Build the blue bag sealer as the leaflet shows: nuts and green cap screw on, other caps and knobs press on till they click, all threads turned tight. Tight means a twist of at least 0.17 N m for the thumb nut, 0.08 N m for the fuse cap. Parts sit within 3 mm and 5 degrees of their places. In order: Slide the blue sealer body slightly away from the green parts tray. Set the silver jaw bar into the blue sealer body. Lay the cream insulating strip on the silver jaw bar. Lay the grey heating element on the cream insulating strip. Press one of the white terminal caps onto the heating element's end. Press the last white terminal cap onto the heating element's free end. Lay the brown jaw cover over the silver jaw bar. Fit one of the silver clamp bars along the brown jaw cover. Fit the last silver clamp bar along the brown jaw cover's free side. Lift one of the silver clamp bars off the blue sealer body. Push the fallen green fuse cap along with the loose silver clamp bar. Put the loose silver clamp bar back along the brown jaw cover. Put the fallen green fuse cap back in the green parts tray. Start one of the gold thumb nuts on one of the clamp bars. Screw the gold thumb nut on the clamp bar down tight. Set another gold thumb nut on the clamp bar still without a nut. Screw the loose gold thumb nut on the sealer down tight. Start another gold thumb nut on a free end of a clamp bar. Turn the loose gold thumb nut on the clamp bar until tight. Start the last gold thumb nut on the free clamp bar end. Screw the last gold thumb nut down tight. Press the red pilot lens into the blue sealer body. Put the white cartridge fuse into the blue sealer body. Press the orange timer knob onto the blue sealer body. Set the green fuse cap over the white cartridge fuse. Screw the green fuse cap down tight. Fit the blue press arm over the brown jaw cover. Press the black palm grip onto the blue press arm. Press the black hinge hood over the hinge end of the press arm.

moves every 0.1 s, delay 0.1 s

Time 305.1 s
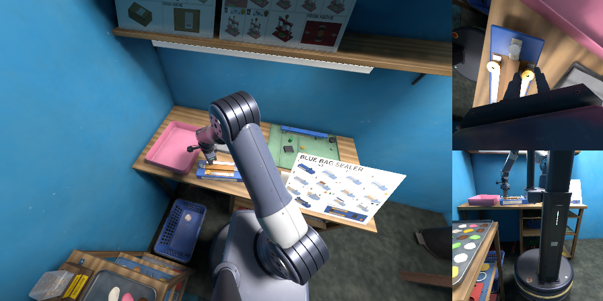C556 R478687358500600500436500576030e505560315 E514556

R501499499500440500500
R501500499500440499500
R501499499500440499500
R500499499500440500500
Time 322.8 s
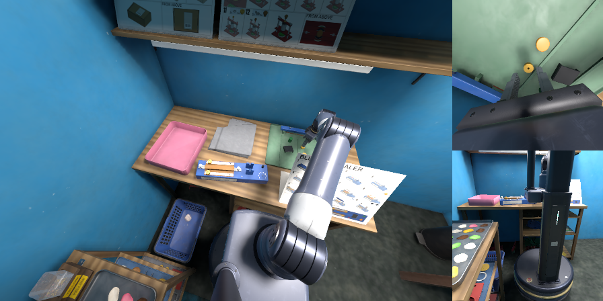C556 R627694392500600500421500439038e589593329 E514556

hold
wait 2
R499500500
hold
hold
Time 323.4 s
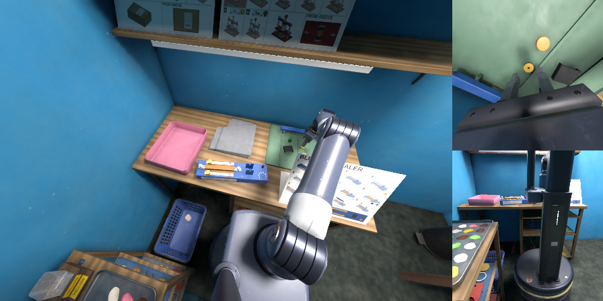C556 R626694393500600500421500439038e589593329 E514556

R499499499
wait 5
R499507499
R499514499
R499517499
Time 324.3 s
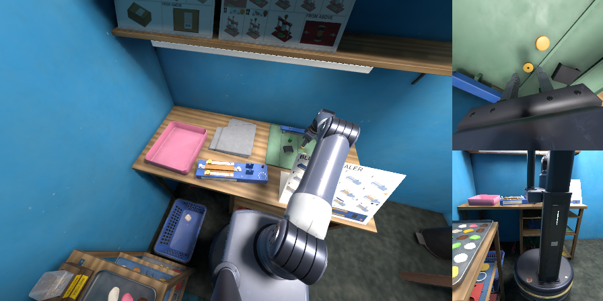C556 R626696393500600500421500439038e589595330 E514556

R500515499
R500512499
R500508499
R500504499
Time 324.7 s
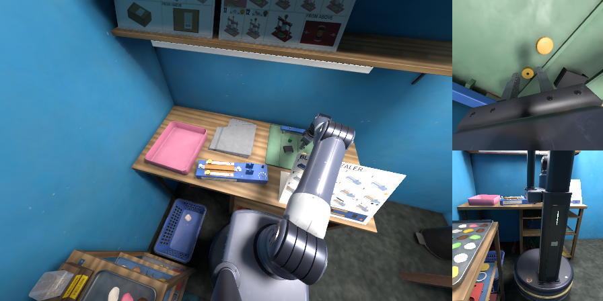C556 R626702392500600500421500439038e589599330 E514556

hold
hold
hold
R499499499500500500462
hold
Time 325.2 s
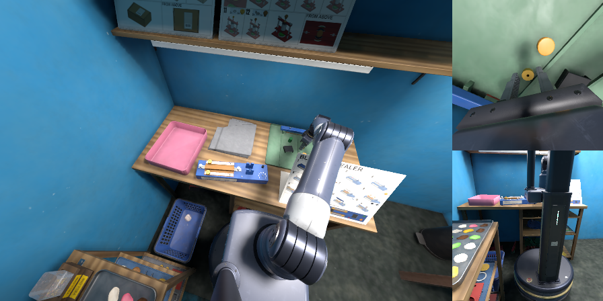C556 R626703392500600500421500439037e589599330 E514556

hold
hold
hold
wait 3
R499485499500499500500
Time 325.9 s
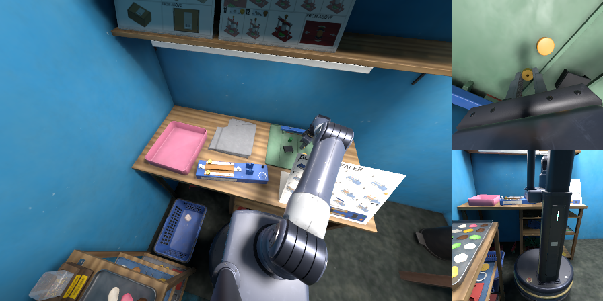C556 R626703392500600500421500439023e589599330 E514556

R495471497500496500500
R481466491500485500500
R465470483500474500500
R451476477500467500500
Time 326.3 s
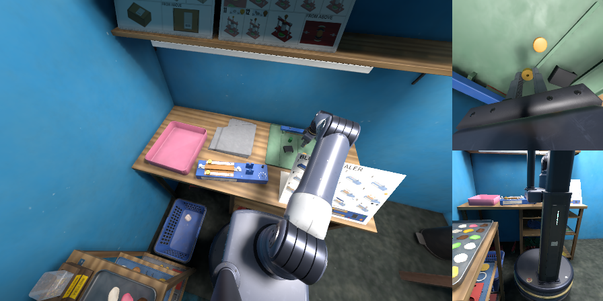C556 R620692390500600500431500428023e585583328 E514556

R442481474499464500500
R439485472499463500500
R439485471499463500500
R440485471500463500500
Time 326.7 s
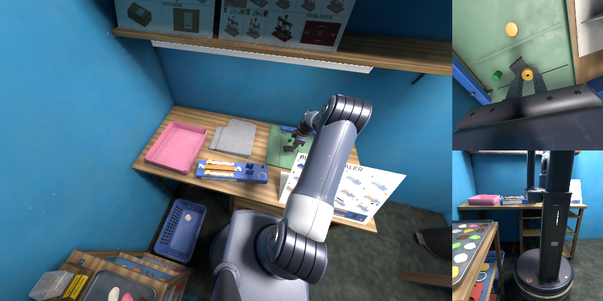C556 R596684379500600500478500402023e571563323 E514556

R440486472500463500500
R439486472499463500500
R439485471499463500500
R440485471500463501500
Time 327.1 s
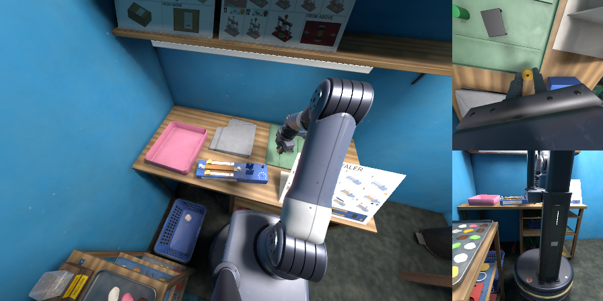C556 R570678367501600500533500406023e556550317 E514556

R440485472500463501500
R440485472499463500500
R440485472499463500500
R439485472500462501500
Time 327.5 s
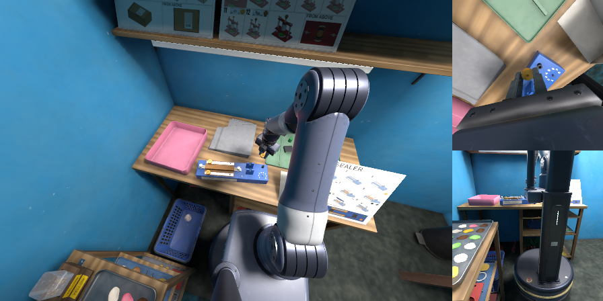C556 R544672355501600500578499438023e542541308 E514556

R440486472500463501500
R440489472499464500500
R444496474499466500500
R456510480500470501500
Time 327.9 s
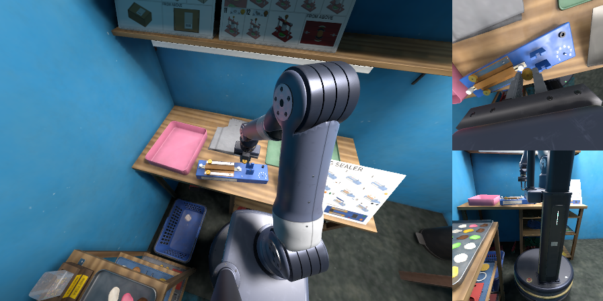C556 R518667344501600500599499488023e529537299 E514556

R468524485500475501500
R481531492499484501500
R492530497
R499523500
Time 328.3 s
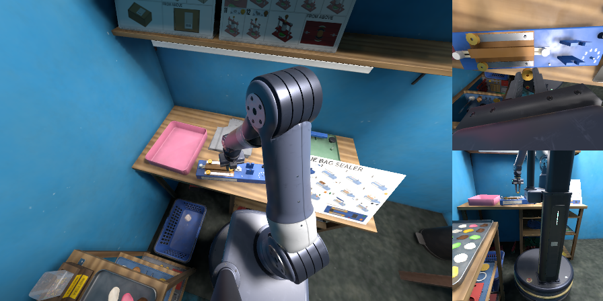C556 R506677338500600500598500519023e521543306 E514556

R501516500501500500500
R501507500
R501502499
hold
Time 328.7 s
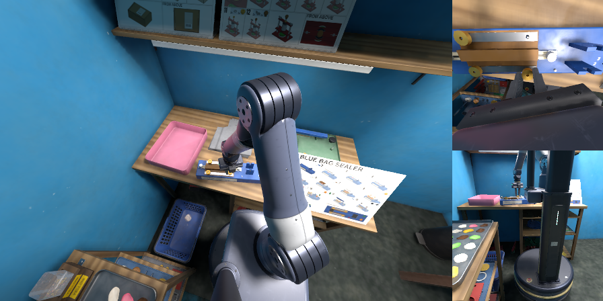C556 R506683338500600500598500520023e519546309 E514556

hold
hold
hold
R502499499
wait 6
R501501499
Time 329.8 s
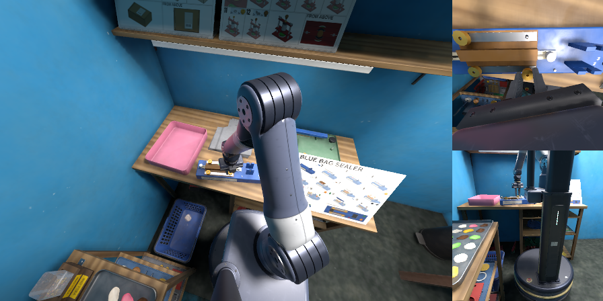C556 R506683338500600500598500519023e519546309 E514556

R501502499
R501502499
R501502499
R501504499
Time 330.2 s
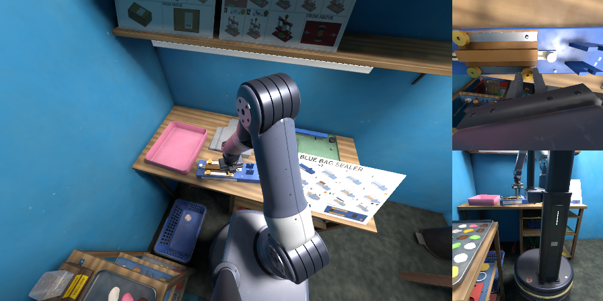C556 R507684338500600500598500519023e519547310 E514556

R501504499
R501502500
hold
hold
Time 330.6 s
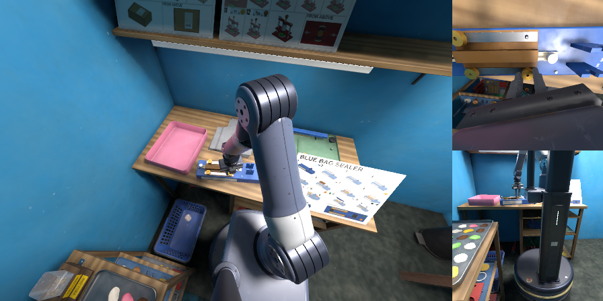C556 R507685338500600500598500519023e519548311 E514556

R501502499
R501504499500504500500
R501503499500525501500
R501501500500547501500
R501501500500558500500
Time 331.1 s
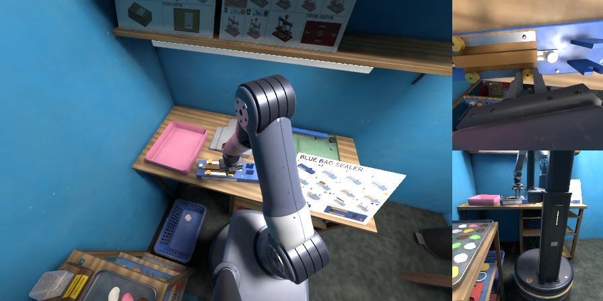C556 R507686338500600500600500495023e518548311 E514556

R501501500500561500500
R501501500500562501500
R500500499500560501500
R500500499500561501500
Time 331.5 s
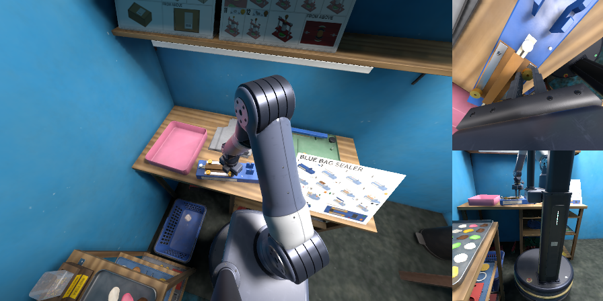C556 R507686338500600500559500419023e518548311 E514556

R500500500500561501500
R500500500500561501500
R500500500501560501500
R500500500501560501500
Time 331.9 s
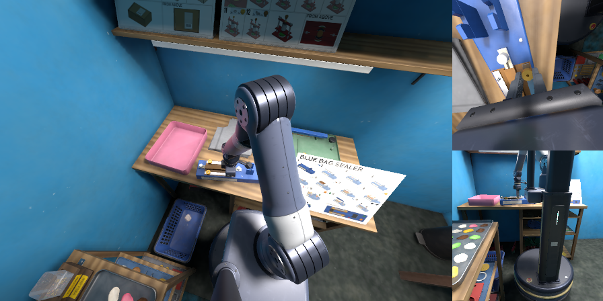C556 R507686338500600500473500404022e518548311 E514556

R500500500500561501500
R500500501500560501500
R500500501500561501500
R500500501500560501500
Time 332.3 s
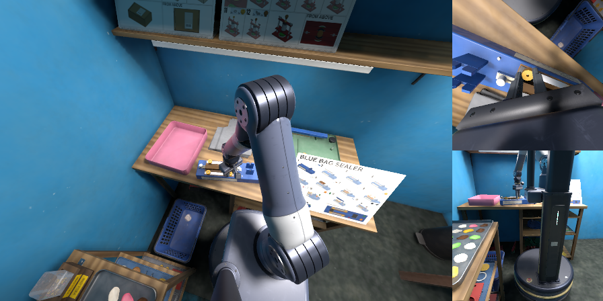C556 R507687338500600500408500461022e518549312 E514556

R500500501500560501500
R501500501500560501500
R501500501501561501500
R501500501501560500500
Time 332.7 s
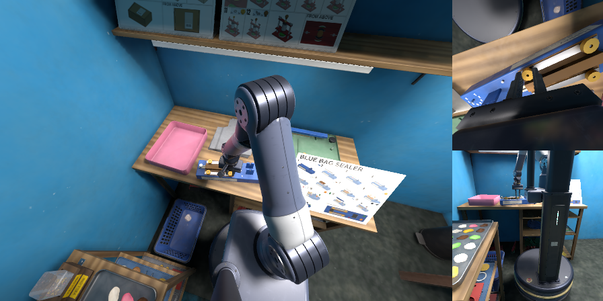C556 R507687338500600499412500548022e518549312 E514556

R501500501500560500500
R501500501500561501500
R501500500501560501500
R502500500501560500500
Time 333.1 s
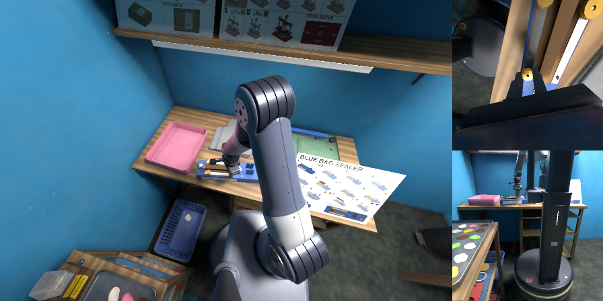C556 R506687338500600499483501599022e518549312 E514556

R502500500500560500500
R502500500500561500500
R502500500500556500500
R501500500500535500500
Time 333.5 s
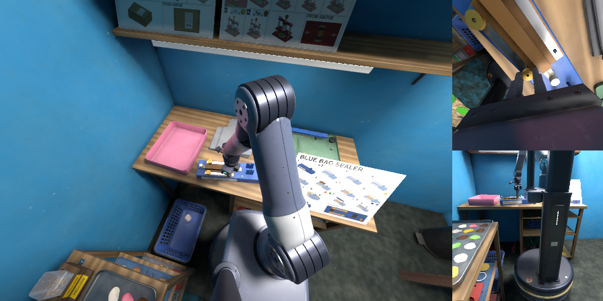C556 R506687338500600500566500575022e519549312 E514556

R501500500500513500500
hold
hold
R501500499500475500510
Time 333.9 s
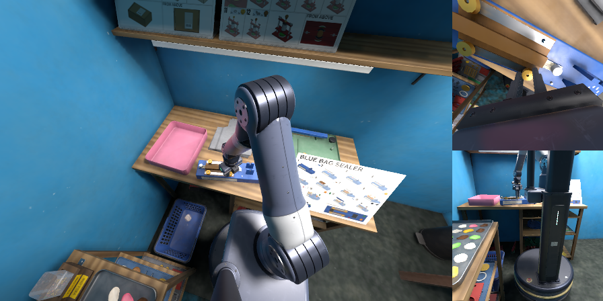C556 R506687338500600500580500560022e518549312 E514556

R501500499500450500508
R501500499500440500500
R501499499501440500500
R501499499501439500500
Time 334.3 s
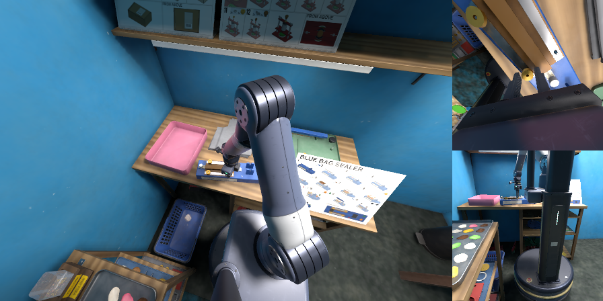C556 R506687338500600500524500597030e518549311 E514556

R501499499500439500500
R501500500500440499500
R501500500500441499500
R501499499500440500500
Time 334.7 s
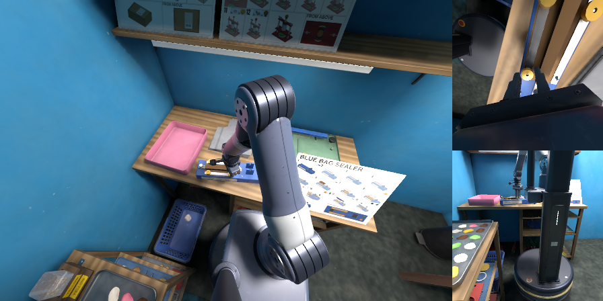C556 R507687338500600500438500579030e518549312 E514556

R501499499500440500500
R501499499500440500500
R501500499500440500500
R501500500500439500500
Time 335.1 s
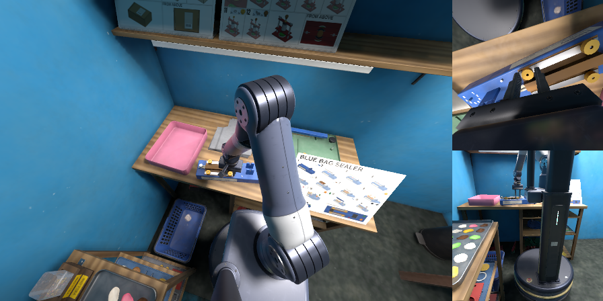C556 R507687338500600500400500501030e518549312 E514556

R501500499500440500500
R501499499500440500500
R501499499501440499500
R500499500501441499500
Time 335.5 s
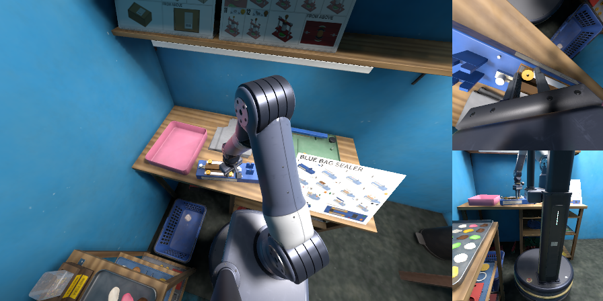C556 R507687338500600500436500423030e518549312 E514556

R500499499500439500500
R501500499500440500500
R501500499500440500500
R501499499500441500500
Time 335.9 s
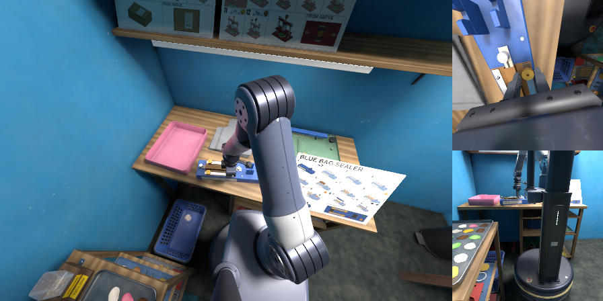C556 R507687338500600500521500402030e518549312 E514556

R501499500501440500500
R501499500501439500500
R501499499500439499500
R501499499500440499500
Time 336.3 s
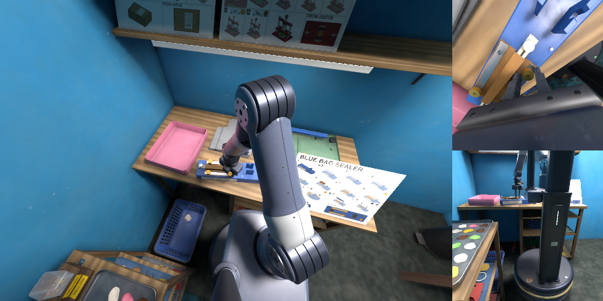C556 R507687338500600500589500455030e518549311 E514556

R500500499500444500500
R501500499500465500500
hold
hold
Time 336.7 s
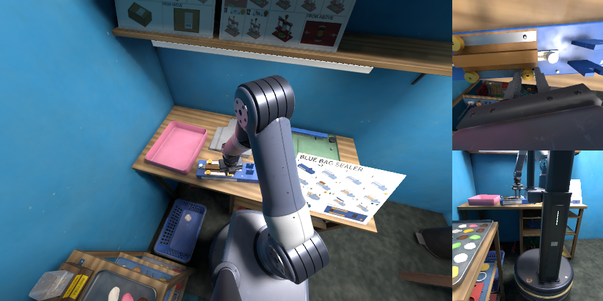C556 R507687338500600500598500518030e518549312 E514556

hold
R500499500500525501470
R500499500500549501500
R501499500500559500500
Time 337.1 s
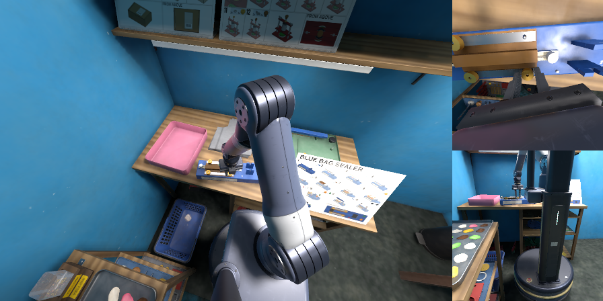C556 R506687338500600500600500494025e518549312 E514556

R501500499500560500500
R500500499500560500500
R500500499500560500500
R500500499500560501500
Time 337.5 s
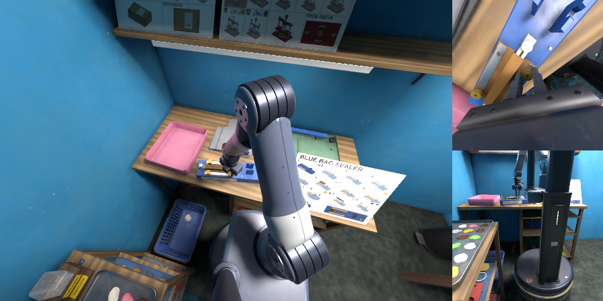C556 R507687338500600500558500418022e518549311 E514556

R500499500500560501500
R500499500500560501500
R500499500500560501500
R500499500500560501500
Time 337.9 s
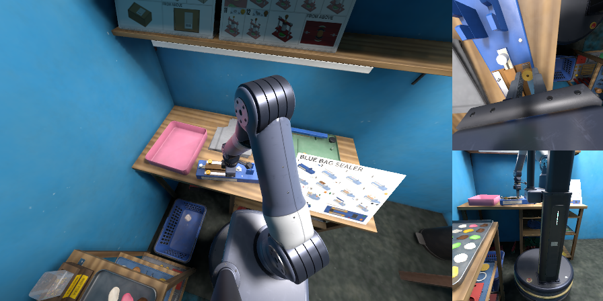C556 R507687338501600500472500404022e518549312 E514556

R500499501500560501500
R500499501500560501500
R500499501501560501500
R500499501501560501500
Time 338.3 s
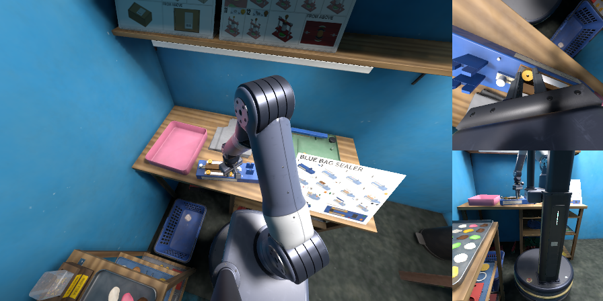C556 R507687338501600499408500461022e518549312 E514556

R500499501501560501500
R501499501500560501500
R501499501500560501500
R501499501501560501500
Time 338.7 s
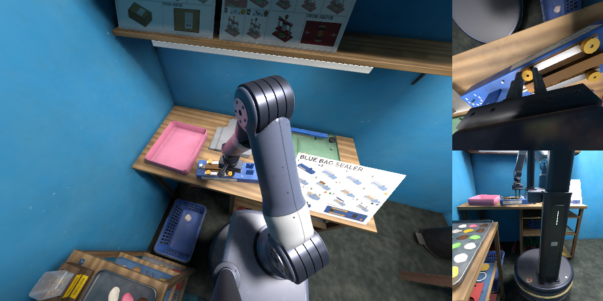C556 R507687338500600499412501547022e518549312 E514556

R501499501501561500500
R502499501501561500500
R502499501501560500500
R502499500500560500500
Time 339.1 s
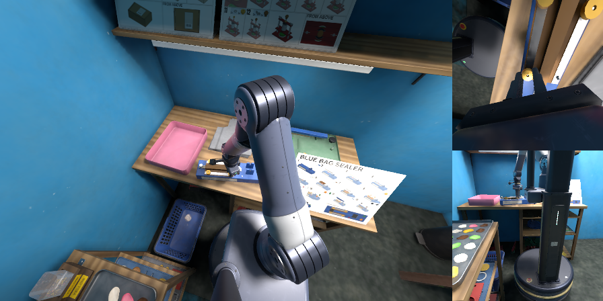C556 R506687338500600499472501596022e518549312 E514556

R502499500500560500500
R502499500500561500500
R502499500500556500500
R502499499501536500500
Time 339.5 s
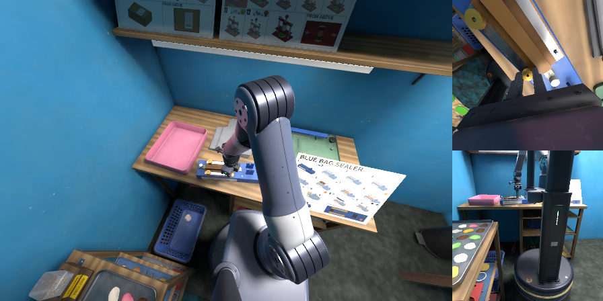C556 R506687338500600499557500582022e518549312 E514556

hold
R502499499500502500500
hold
hold
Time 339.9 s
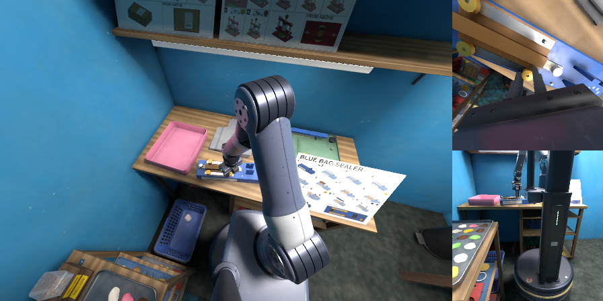C556 R506687338500600500580500560022e518549312 E514556

R502499499500475500510
R502499499500450500508
R501499499500440500500
R500499499500440499500
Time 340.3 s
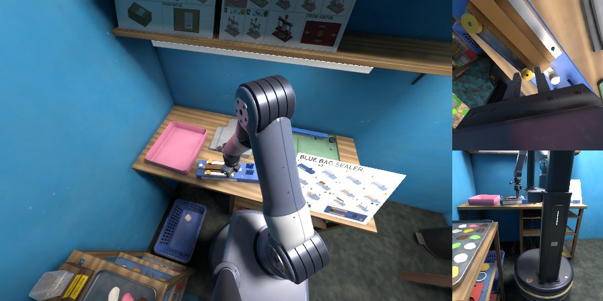C556 R507687338500600500534500594030e518549312 E514556

R500499500500439499500
R501500500500440500500
R501500499500440500500
R501499499500440500500
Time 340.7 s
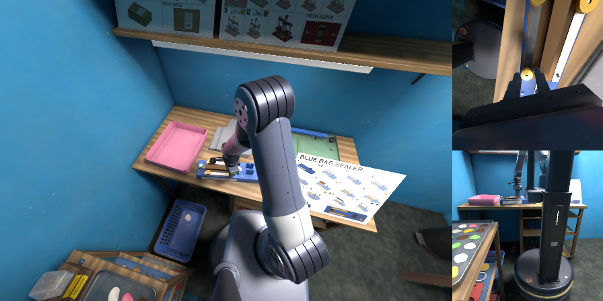C556 R507687338500600500447501585030e518549312 E514556

R501499499500440500500
R501500499500440500500
R501500499500440500500
R501499499500440500500
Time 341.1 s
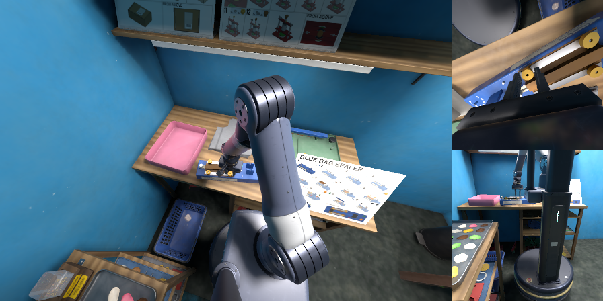C556 R507687338500600500401500512030e518549312 E514556

R501499500500440500500
R501499500500440500500
R501500499501440500500
R501499499501440500500
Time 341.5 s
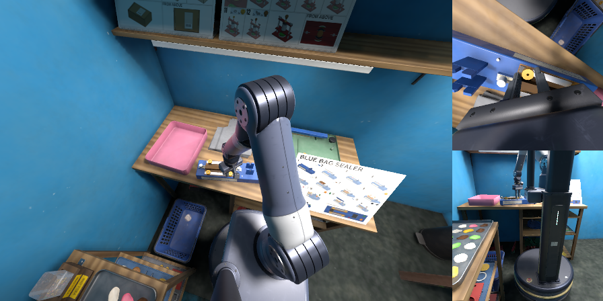C556 R507687338500600500429500430030e518549312 E514556

R500499499500440499500
R500499500500440499500
R501500499500440500500
R501500499500440500500
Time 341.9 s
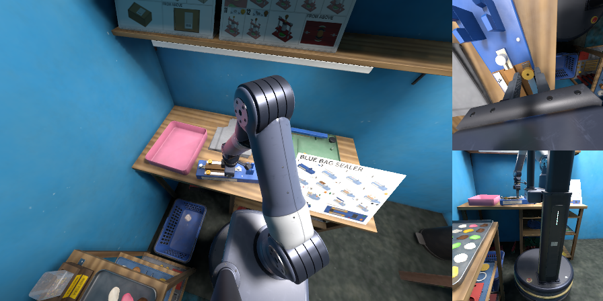C556 R506687338500600500510500400030e518549311 E514556

R501499499500440500500
R501499500501439500500
R501499500501440500500
R501500499500440500500
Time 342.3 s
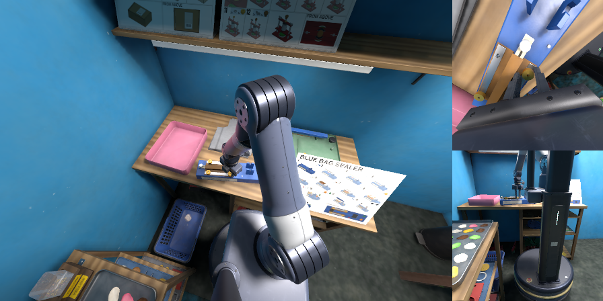C556 R507687338500600500584500446030e518549311 E514556

R501499499500440499500
R501499499500444500500
R500499499500464500500
hold
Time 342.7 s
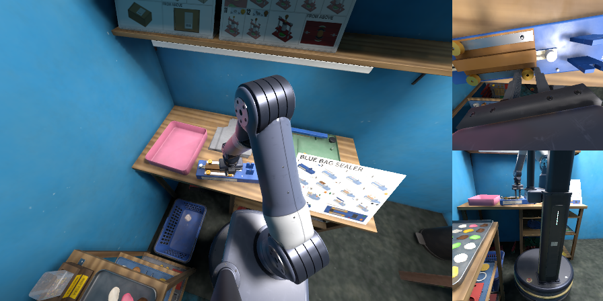C556 R506687338500600500599500517030e518549311 E514556

hold
hold
R501500499500525500470
R501500499500550501500
